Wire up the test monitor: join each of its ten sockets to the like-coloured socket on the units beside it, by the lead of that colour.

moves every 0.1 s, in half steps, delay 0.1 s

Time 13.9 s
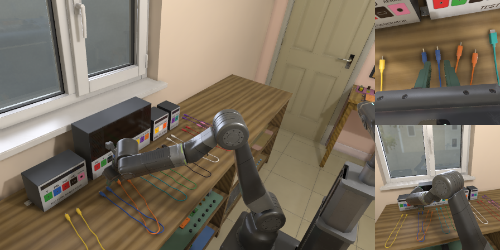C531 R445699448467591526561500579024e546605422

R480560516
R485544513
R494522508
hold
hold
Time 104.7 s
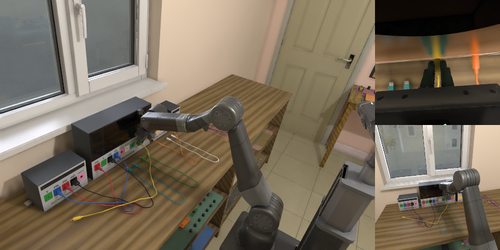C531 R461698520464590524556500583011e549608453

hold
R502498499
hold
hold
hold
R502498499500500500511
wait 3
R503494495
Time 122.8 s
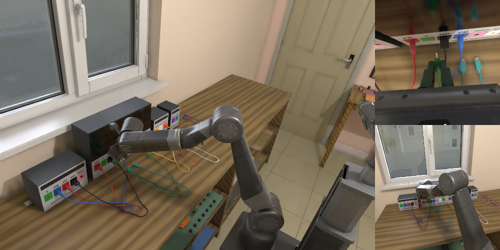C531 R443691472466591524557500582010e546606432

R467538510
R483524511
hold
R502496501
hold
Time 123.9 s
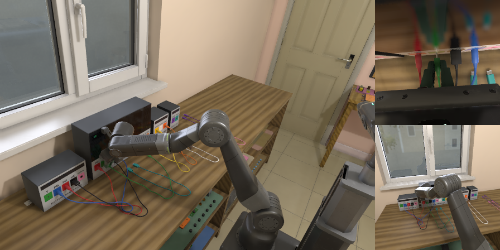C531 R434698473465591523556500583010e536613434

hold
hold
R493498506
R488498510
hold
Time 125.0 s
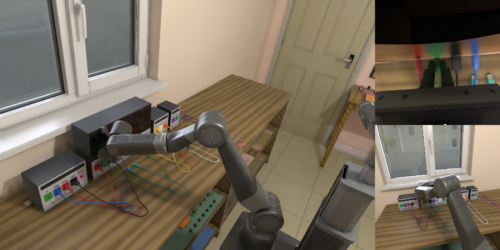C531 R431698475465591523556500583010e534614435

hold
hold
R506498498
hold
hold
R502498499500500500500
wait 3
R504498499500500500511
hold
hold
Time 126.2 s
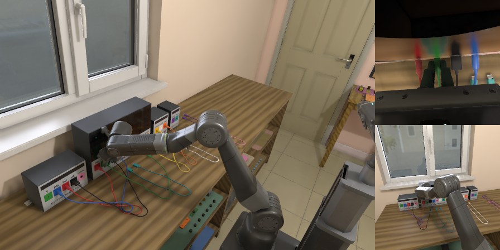C531 R431698475465591524556500583010e535614434

hold
hold
hold
R509488502
R528466502
R547452511500502500500
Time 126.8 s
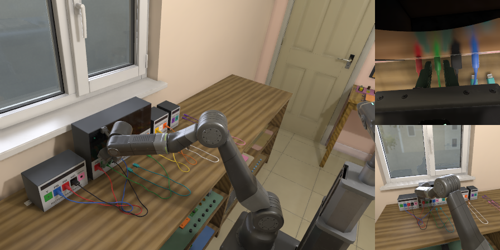C531 R432698475465591524556500583021e535613434

R567460534500504500503
R577478556500506500500
R581490570500508500500
R581498574500508500500
R581502576500510500500
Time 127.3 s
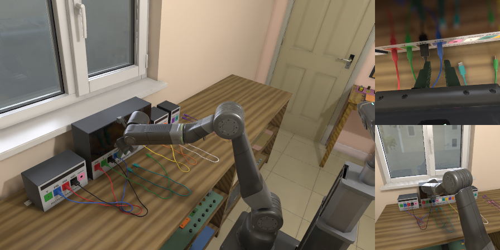C531 R449690486466591525559500580024e549604437

R583504575500510500500
R583510575500510500500
R577516571500508500500
R566520562501506498500
R552518547502504499500
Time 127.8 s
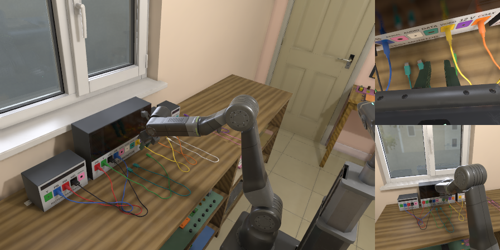C531 R471692506468591527566501575024e559600443

R528510523
hold
hold
hold
R502498499
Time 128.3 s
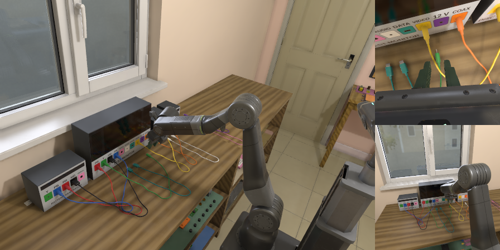C531 R477695512468590529567500574024e561600446

hold
R500498500
hold
R500500500
hold
R502498499
hold
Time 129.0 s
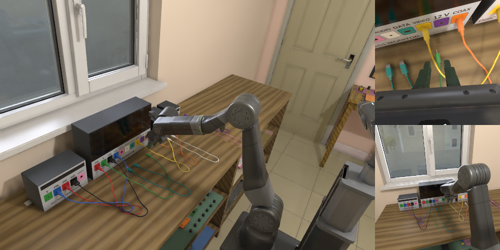C531 R477695512468590529567500574024e561600446

R498500478500496500500
R495504454500492500500
R489516455500488500500
R486530473500486500500
R480548496500486500500
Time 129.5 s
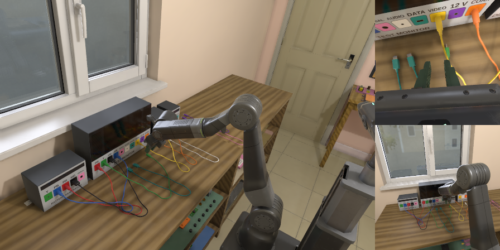C531 R475698505467591526562500578024e561599443

R478558509500488500500
R488548522500492500500
R505524532
R518506539
R522502537
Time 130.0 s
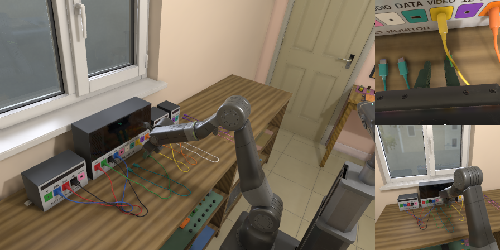C531 R472709510465591524556500583024e553604448

R516510525
R507520508
R502518501
hold
hold
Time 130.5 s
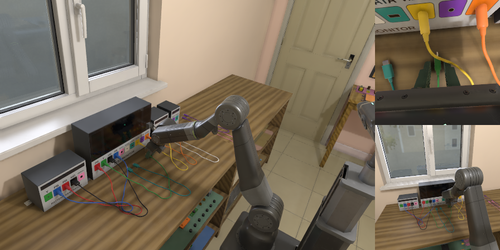C531 R475712514465591524556500583024e553605452

R502498499500500500476
hold
hold
hold
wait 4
R517478487
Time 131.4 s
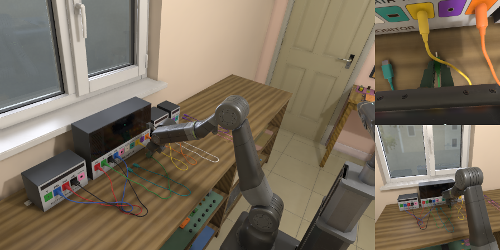C531 R475712514465591524556500583011e553605452

R534454475
R541426471
R537414470
R525418459
R509434445
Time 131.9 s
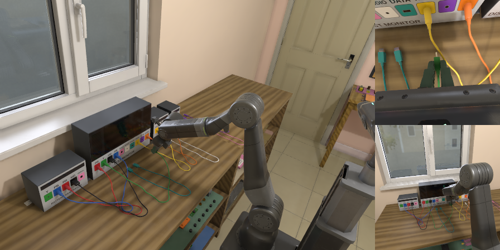C531 R482698509465590524556500583011e565598445

R487460427
R469482411
R459494404
R457498404
R457500406
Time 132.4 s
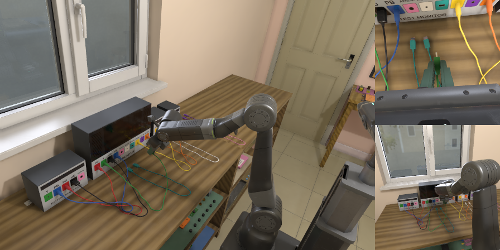C531 R478689488465591524556499583011e571595435

R456500407
R450500409
R446500412
R441500415
R438500418
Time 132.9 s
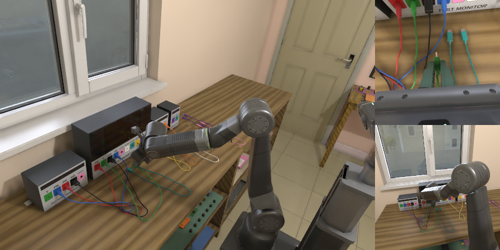C531 R466689466465591524556499583011e565596428

R433500422
R428500426
R425500431
R422500434
R419498439
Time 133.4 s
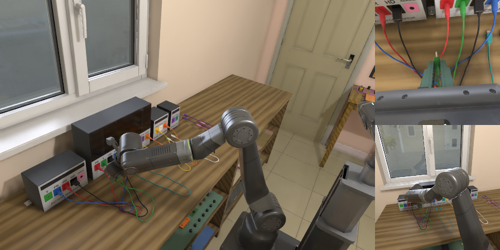C531 R447689444466591524556499583011e551603421

R416500442
R414500444
R414500444
R414498444
R416500448
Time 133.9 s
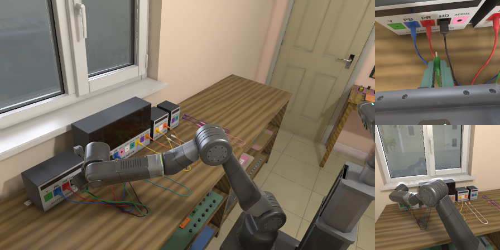C531 R421690426466591524556499583011e532617413

R421510459
R430522475
R444532496
R462538511
R483524511
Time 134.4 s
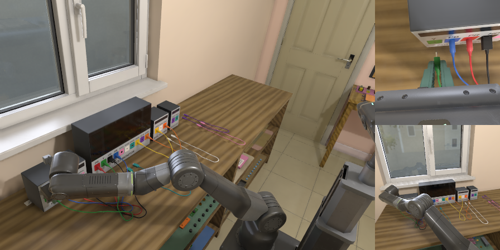C531 R402694417466591524556499583011e513638407

R497506505
hold
hold
R497498505
R492498509
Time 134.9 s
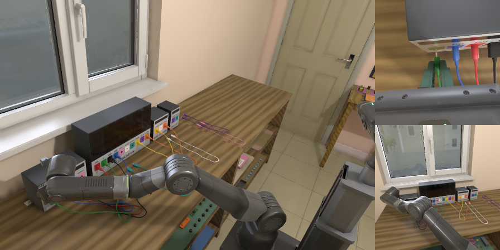C531 R399698418465591524556500583011e511642407

R490500509
R490498509
hold
R495498506
hold
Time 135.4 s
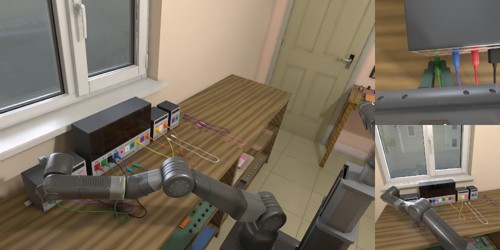C531 R396698420466591524556499583011e509646408

hold
R492498507
R488498510
R484498511
R484498511
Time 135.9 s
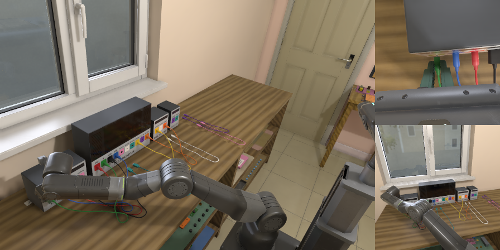C531 R396698420467591524556499583011e507648408

R490498509
hold
hold
R488498510
R486498510
R484498511
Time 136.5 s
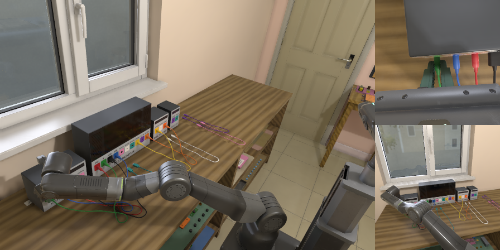C531 R395698421467591524556499583011e506650408

hold
hold
R495498504
R506498498
R508498498
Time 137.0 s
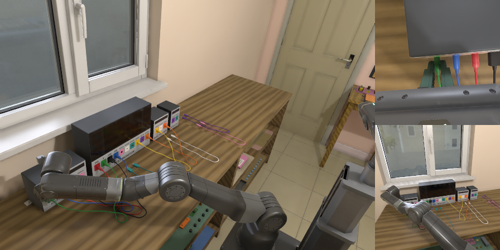C531 R395698421467591524556499583011e506650408

hold
hold
R506498500500500500511
hold
hold
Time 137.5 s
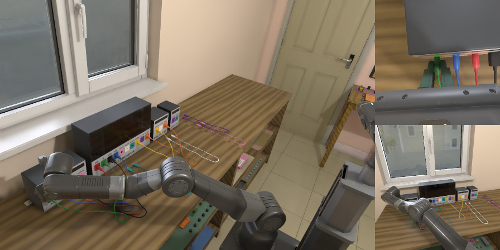C531 R395698421465591524556500583011e508646408

hold
hold
hold
R504494501
R517474501
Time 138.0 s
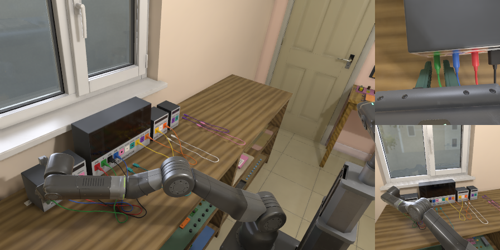C531 R396698420465591524556500583022e509645408

R535454504500500500507
R554454526498498501500
R565470551
R571484571500496500500
R572494574
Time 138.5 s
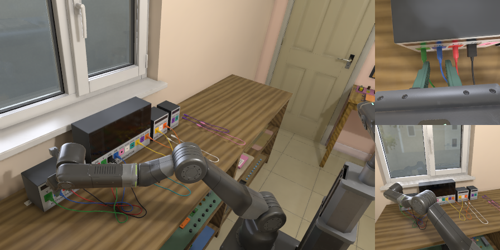C531 R406690426465591523555501583029e519630412

R571498577500496500500
R571498577500494500500
R573498576499494498500
R573498576499494498500
R572498579500496500500
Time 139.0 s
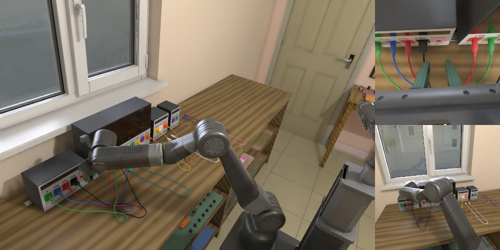C531 R423690445463591521551500586029e535613423

R572498579500496500500
R571498577502494499500
R571498577502494499500
R571500577500494500500
R571502577
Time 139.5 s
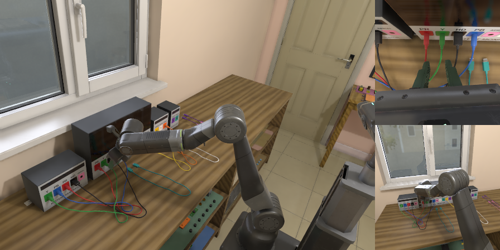C531 R444690468462591519546500589029e549604431

R571508577500496500500
R570514575500496500500
R564520567
R551518552502498499500
R529512529
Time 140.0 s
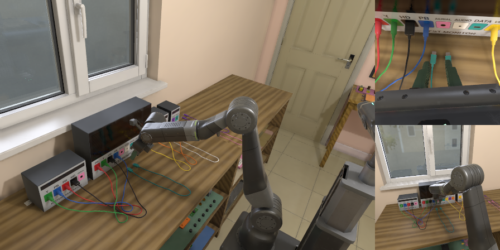C531 R462693488461591517543501590029e558600439

hold
hold
R502498499
R504502499
R509514495
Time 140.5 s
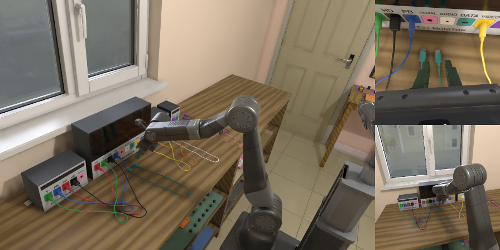C531 R466695492462591518542500591029e559599440

R513532494
R498552501500502500500
R482566510
R476560511500502500500
R482544510
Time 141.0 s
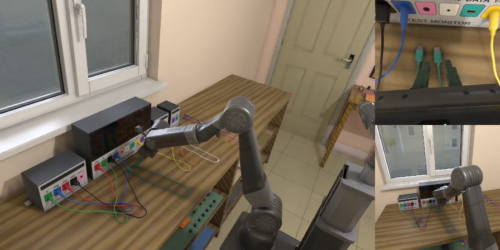C531 R465706492462591518543500590029e554602442

R493522504
R498506501
R502498499
R502498499500500500472
hold
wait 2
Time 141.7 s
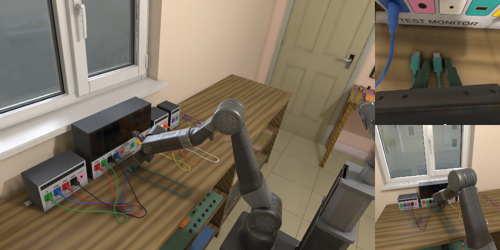C531 R462712493462591518543500590029e549605444

hold
hold
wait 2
R515468494
R528434488500502500500
R536412487500506500500
